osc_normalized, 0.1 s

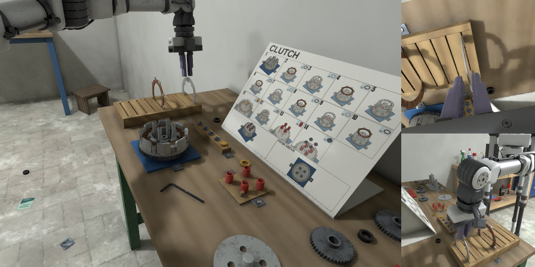R 885 -153 131, -14 -15 -98, 74 -67 0, 12. Base. Camera 71 -459 392, 83 25 -51, 31 -95 5

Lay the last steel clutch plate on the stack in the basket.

[-0.004, -0.003, -0.022, 0.000, 0.000, 0.000, 0.78, 0.000, 0.000, 0.000]
